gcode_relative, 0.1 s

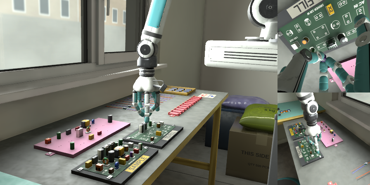R 431 172 61, 1 0 -100, 90 44 0, 7, tips 0 -11 146, 93 -30 144, 7 9 146, -7 9 146, -89 -29 145. Camera -272 999 348, 66 -73 -18, -74 -67 3

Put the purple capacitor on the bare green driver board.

G91 G1 X-17.8 Y-6.3 Z-0.2 A-0.1 B0.2 C-8.8 S0.0
